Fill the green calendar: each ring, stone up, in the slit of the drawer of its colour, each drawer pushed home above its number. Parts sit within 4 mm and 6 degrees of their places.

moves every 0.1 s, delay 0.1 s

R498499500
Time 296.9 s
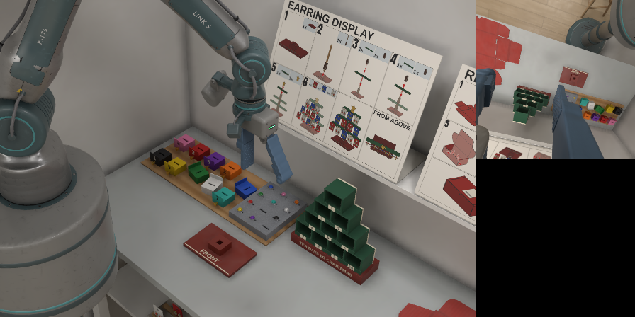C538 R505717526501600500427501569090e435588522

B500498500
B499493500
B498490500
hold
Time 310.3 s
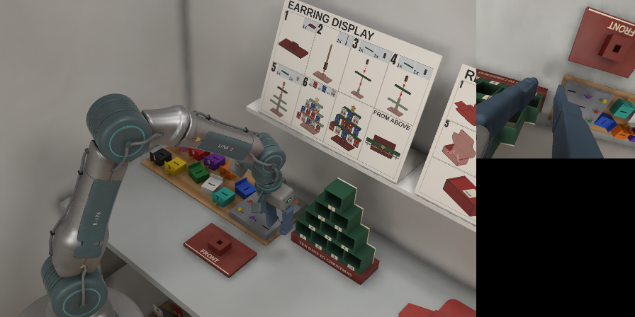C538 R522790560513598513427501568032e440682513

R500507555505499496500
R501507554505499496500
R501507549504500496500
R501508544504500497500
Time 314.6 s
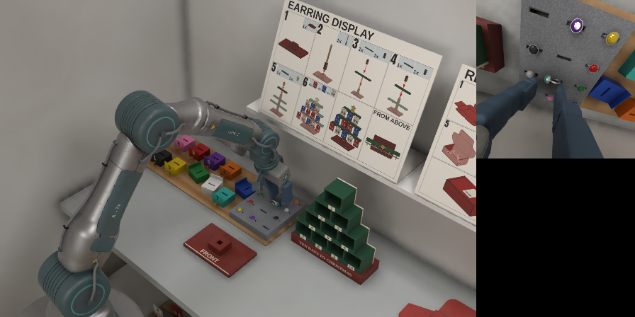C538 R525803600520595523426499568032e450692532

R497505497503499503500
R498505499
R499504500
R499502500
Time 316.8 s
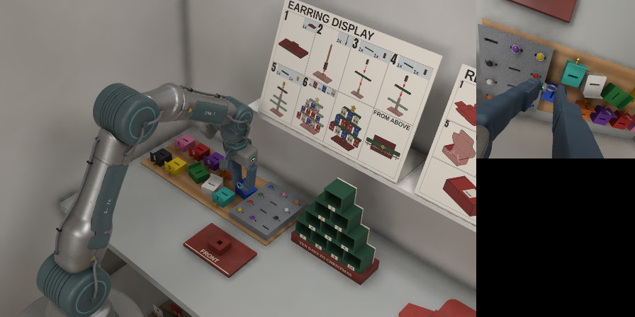C538 R497795605505599510426496567027e440688534

R482512507496500503500
R491512503
R497508500
hold
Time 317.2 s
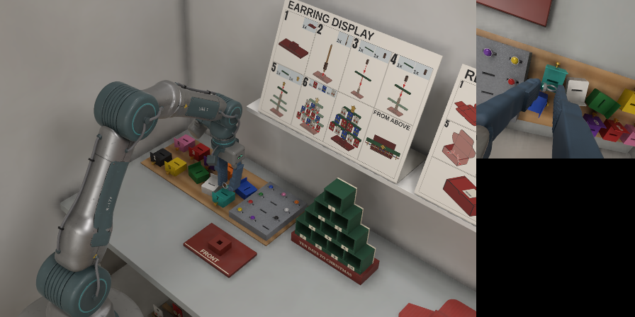C538 R489800609500600503426498567027e439690539

hold
R500499499
hold
hold
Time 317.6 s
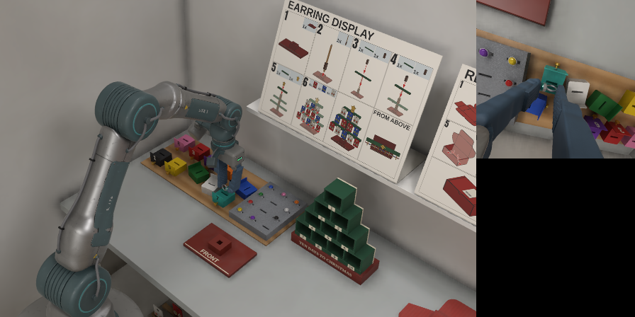C538 R489801609500600504426497567027e440691539

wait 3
R500504500501501501500
R500508500
R500509499
R500506499
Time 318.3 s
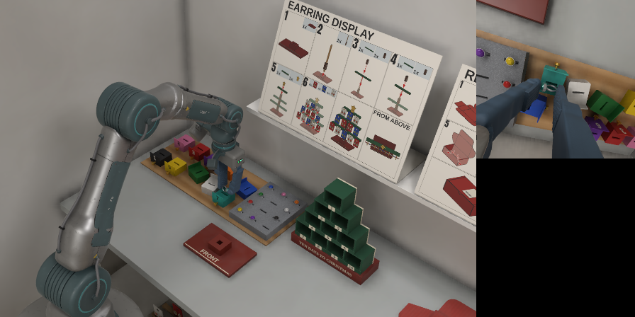C538 R489803609499600504427496568027e440691540

R500505499
R500504499
R500502499
hold
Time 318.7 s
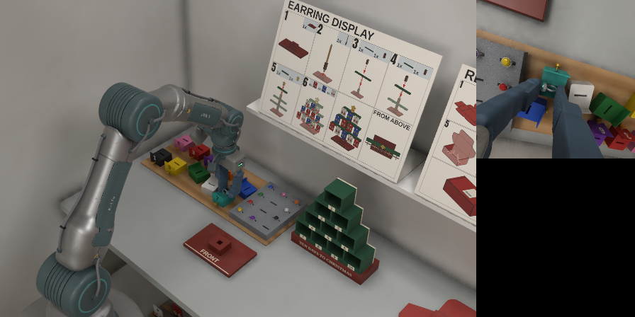C538 R489806609499600504427496568027e441692541

hold
R497499497
R494498494
R493498493
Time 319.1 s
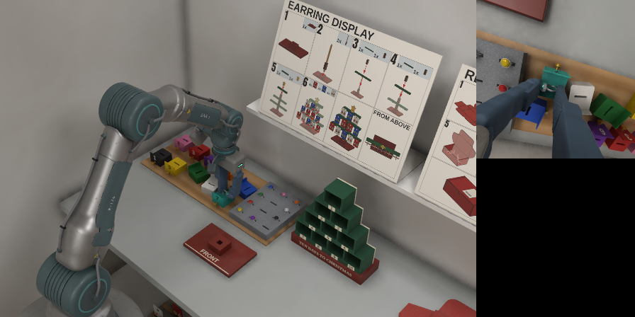C538 R488806608499600504427496568027e441692541

R495498495
R498499497
hold
hold
hold
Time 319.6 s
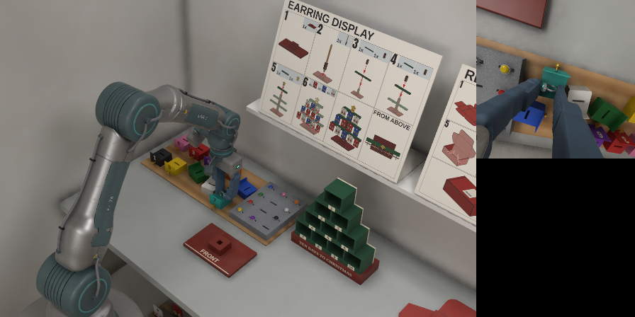C538 R487806607499600504427496568027e440691539

R499499499500500500510
R499499499500500500505
hold
hold
R499498499
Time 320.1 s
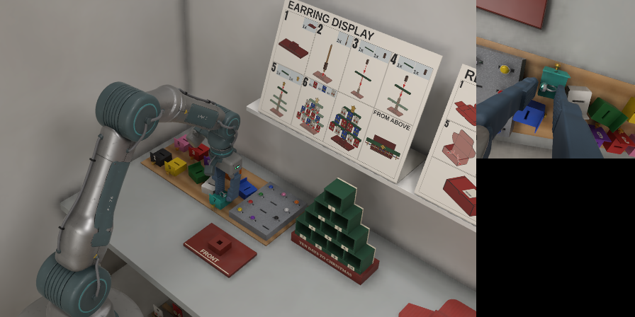C538 R487806607499600504427496568032e440691539

R499494500498500499500
R498490501496500499500
R498488499496500500500
R500489495
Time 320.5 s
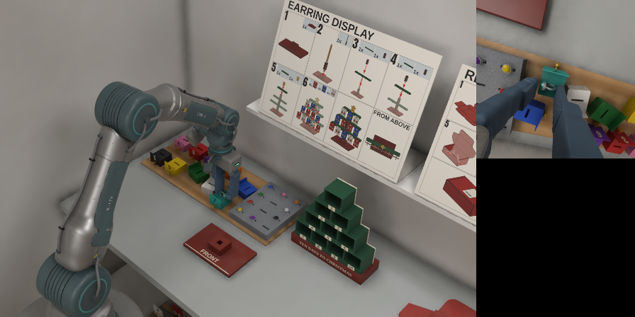C538 R486804607500600502427499568032e439691540

R504493490
R507497489
R505502494
R500505500
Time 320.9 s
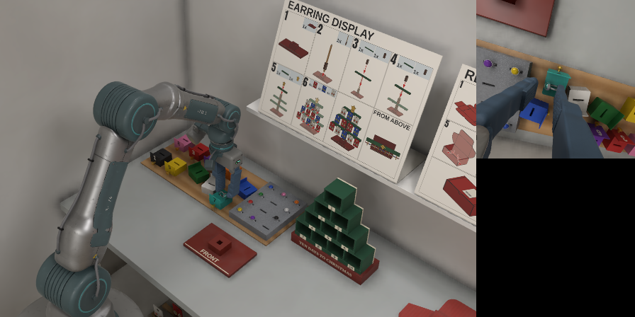C538 R488802604499600500427499568032e439690538

R497507502
R496506502
R497505501
R497503501
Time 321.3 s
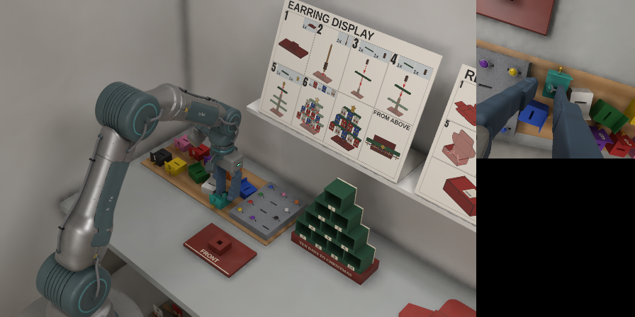C538 R487805605499600500427499568032e440691540

R499496500
R501489499
R506489493
R510495489
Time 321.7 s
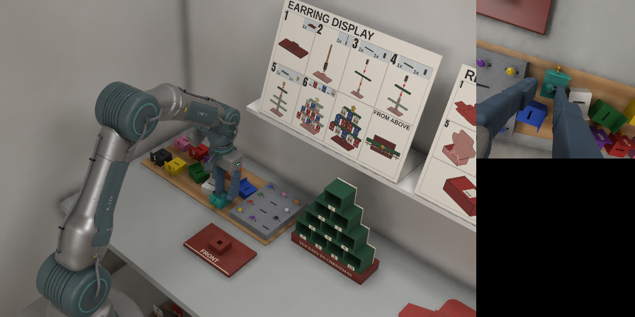C538 R487804605499600500427499568032e439690539

R508502491
R501505498
R495506504
R493506505
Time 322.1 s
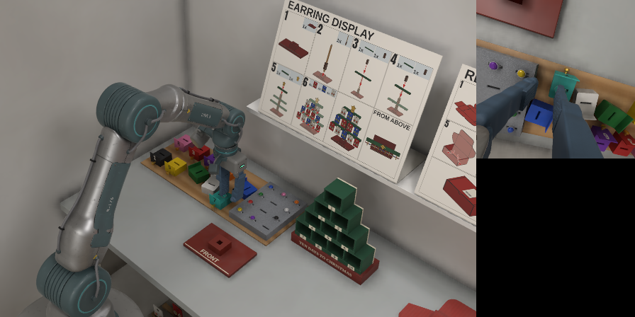C538 R490804603499600500427499568032e440690538

R495506504
hold
R498504500
hold
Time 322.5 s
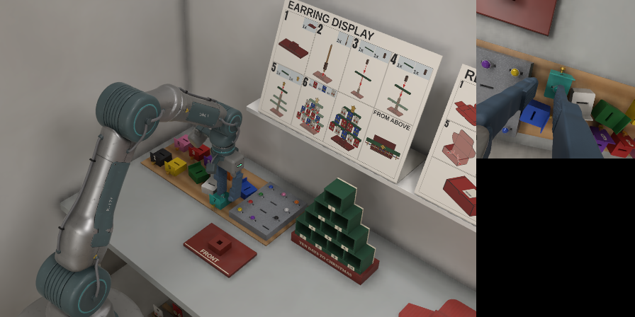C538 R488804604499600500427499568032e440691539

R498503500501500499517
R499499500503500497500
R499495501506500495500
R497490501509500492500
R494486500511500489500
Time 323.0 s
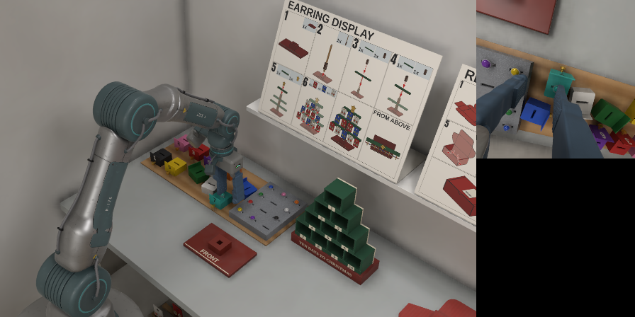C538 R488804604503600504427499568049e438689537

R490488499512500488500
R487493498512500488500
R486497498511501489500
R486497498510500491500
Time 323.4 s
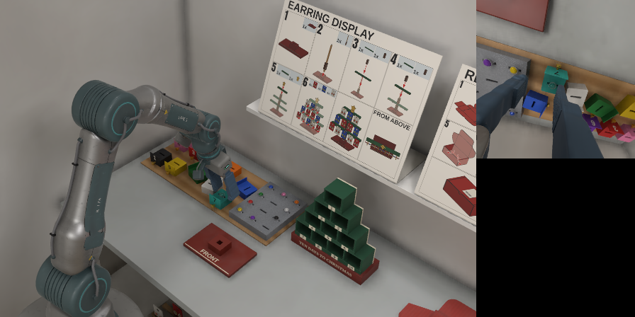C538 R484800604520596522427500568049e428681526

R488497498508500493500
R490498498506500494500
R493498498505500496500
R495499499503500497500
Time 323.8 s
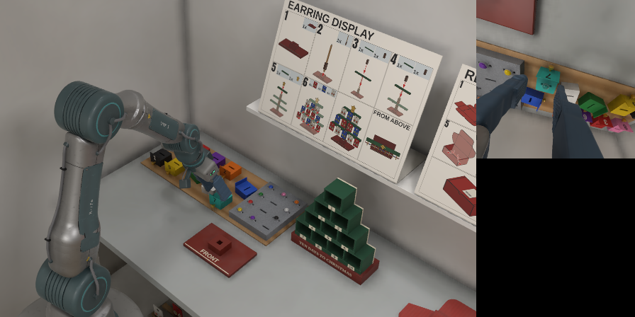C538 R480800604529590531427500568049e423679522

hold
hold
hold
hold
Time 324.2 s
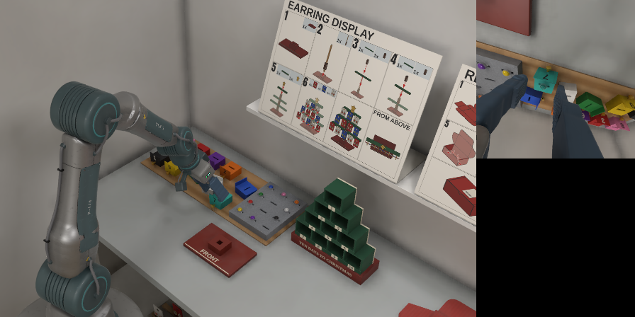C538 R479800604531589533427500568049e423679521

hold
R500504499501500500500
R500509499501499500500
R500515499
R500516499
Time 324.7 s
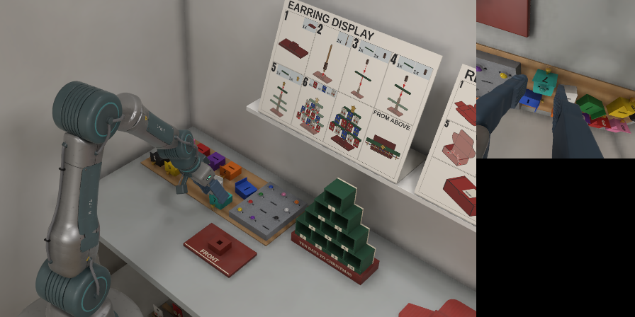C538 R479802604531589534426500567049e423679522

R499516499
R499513499
R500509498
R501505498
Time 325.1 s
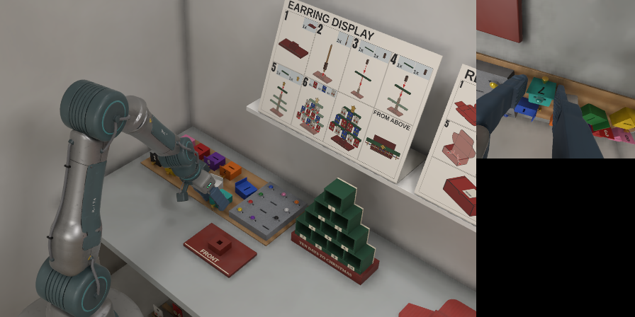C538 R479809604530589534426500567049e426681526

R500502498
hold
hold
hold
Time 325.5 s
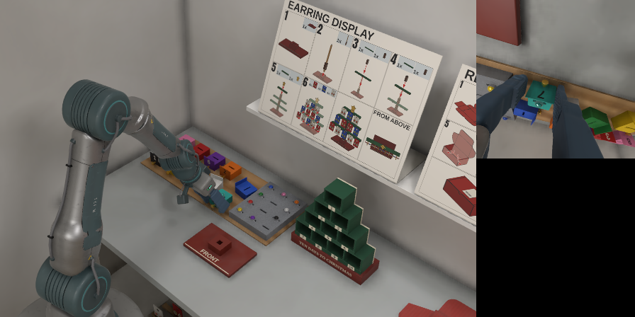C538 R479810604530589534426500567049e427682527

R500499500500500500491
hold
R500499499
hold
R499492499
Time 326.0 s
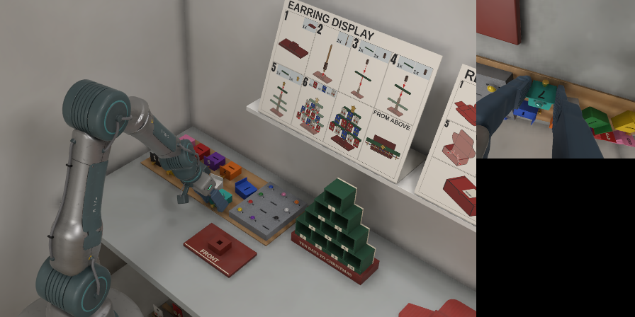C538 R479810604530589534426500567043e427682528

R499480499500500500497
R502467496
R507458491
R515463480
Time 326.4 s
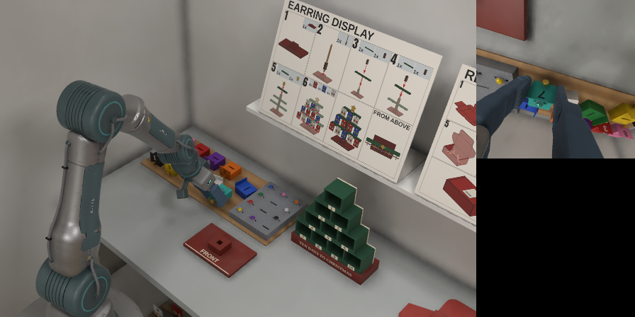C538 R480801603530589534426500567043e423679520

R524480467
R530496458
R533501455500501499500
R533501455500501499500
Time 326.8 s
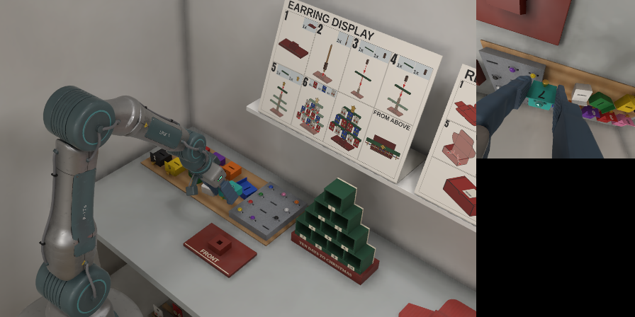C538 R488794592530589534426499567043e422677513

R533502454
R533502455
R533503454
R533503454
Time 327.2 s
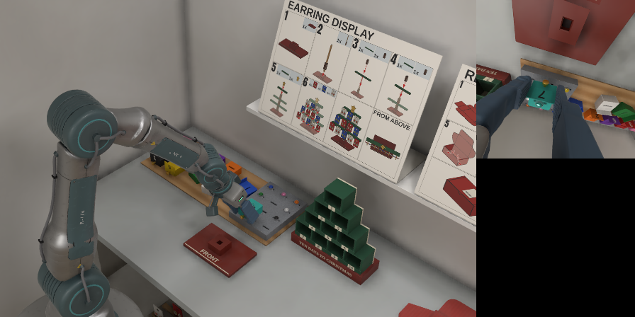C538 R502795574531589535426499568043e424677508

R533503455499501500500
R532503459
R532504465499501499500
R530506477
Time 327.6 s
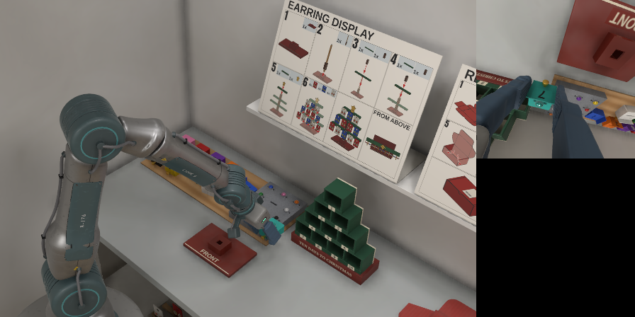C538 R516796557530589534427499568043e430677505

R527508491
R520508502
R512505507
R506501506
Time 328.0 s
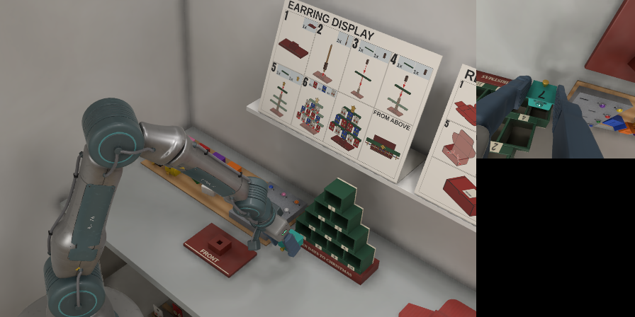C538 R527800551531589534427499568043e439680506

hold
hold
R499499500
hold
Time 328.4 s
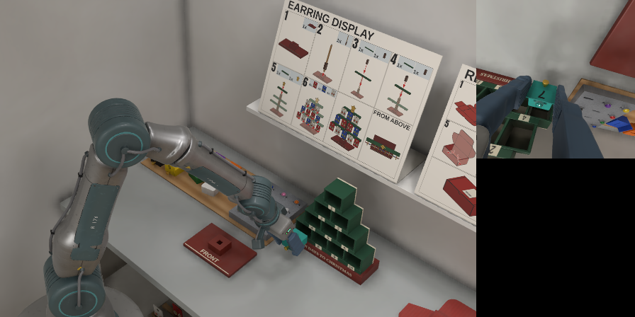C538 R529800553531589533427500568043e441681507

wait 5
R498498501500500501500
R497497503499499502500
R500497505
R503498506
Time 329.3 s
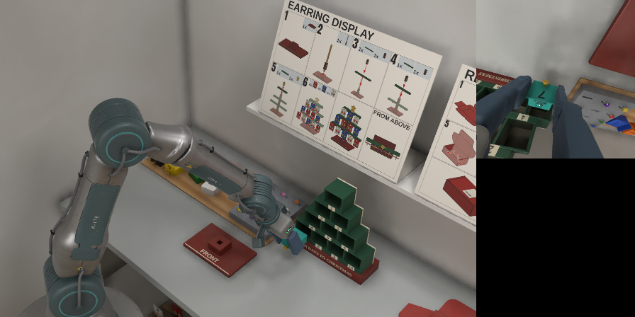C538 R528800554529590533427499568043e441681507

R506500508
R508500509
R510500511
R511500512
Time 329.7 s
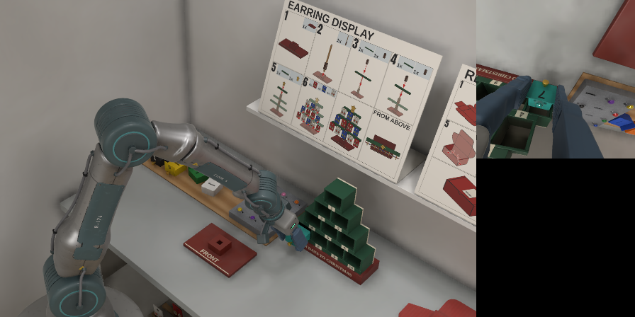C538 R531800557529590533427499568043e443682509

R510499512
R508499509
R504499505
hold
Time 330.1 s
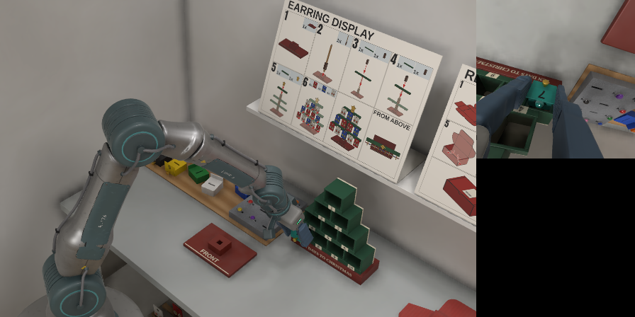C538 R535801561529590532427499568043e447684511

hold
hold
R500499500501500500507
hold
hold
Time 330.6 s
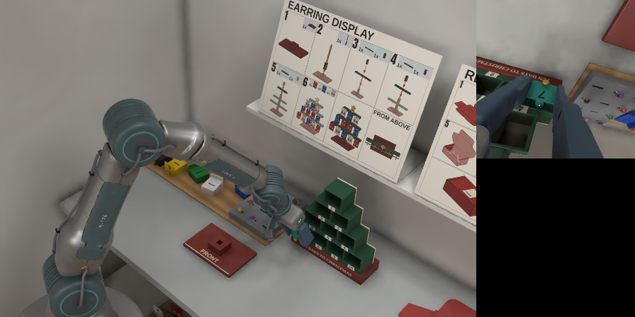C538 R535801561529590533427499568043e447684511

hold
R499499500
hold
R496499497500500499500
R490499493500501498500
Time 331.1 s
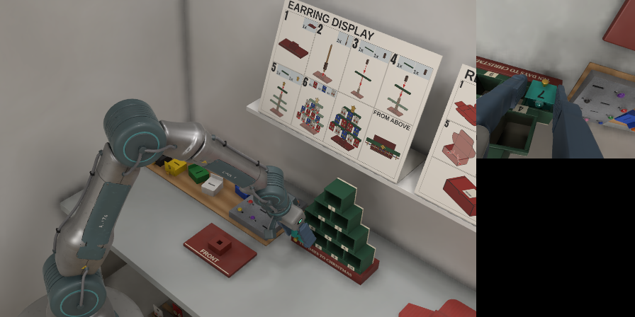C538 R535801561529590533427499568050e447684511

R485499486
R482499480
R490500477
R504502478
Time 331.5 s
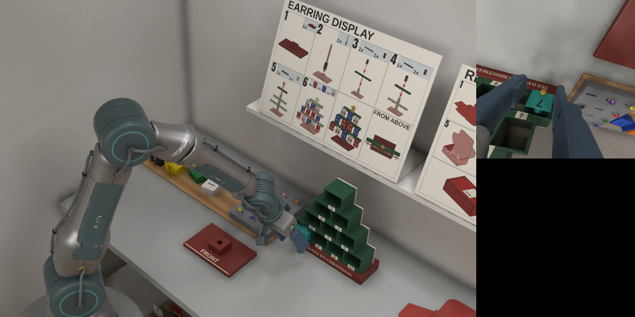C538 R530801554531589533427500569050e442681508

R514503486500500500500
R516502499
R513500508
R510499511
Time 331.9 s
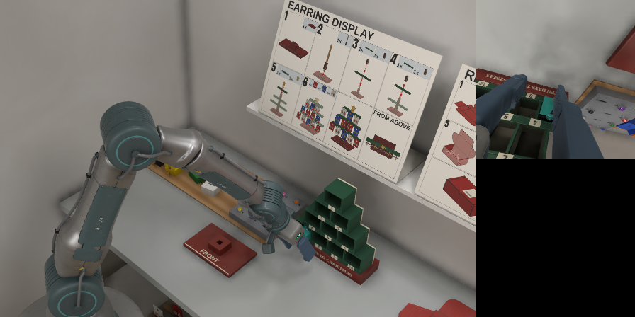C538 R535802551531589533427499569050e446683507

R509499511
R507499509
R505499506
hold
